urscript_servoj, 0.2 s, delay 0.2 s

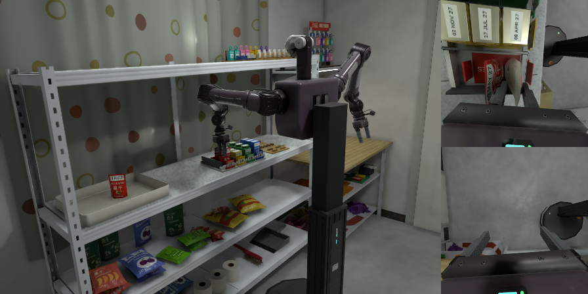R joints 9 137 -75 119 -38 14 78, 73 -593 125, -29 -9 -95, -20 98 -4, 110. L joints 101 35 -117 90 -70 14 57, 503 180 93, -8 -4 -100, -100 -5 9, 32. Torso joints 934. Base. Camera -1035 1256 633, 80 -55 -26, -58 -82 -5
servoj([0.1655, 2.3901, -1.3167, 2.0761, -0.6589, 0.2517, 1.3567]) # right
rq_move(0) # right
servoj([1.7641, 0.6054, -2.0487, 1.5699, -1.2146, 0.2494, 1.0015]) # left
rq_move(181) # left
set_torso([0.934])
set_base([0.000, 0.000, 0.0000])

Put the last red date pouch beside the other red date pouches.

servoj([0.1640, 2.3839, -1.3170, 2.0701, -0.6582, 0.2515, 1.3557]) # right
servoj([1.8660, 0.8786, -2.1330, 1.7064, -1.1939, 0.2071, 0.7353]) # left
set_torso([0.935])
set_base([0.000, 0.000, -0.0003])
